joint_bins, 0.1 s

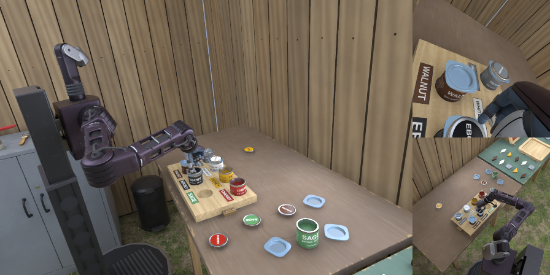R joints 112 115 -109 119 104 -65 -37, 305 -390 910, 0 0 -100, 78 63 0, 27, tips 13 11 104, 12 66 105, 5 37 62, -8 34 55, -18 33 50. Torso joints 604. Base. Camera -158 -1182 1374, 52 77 -36, 79 -59 -12

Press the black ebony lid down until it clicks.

128 128 128 128 128 128 128 71 128 126 128 128 125 128 128 128 128 128 128 128 128 128 128 128 128 128 128
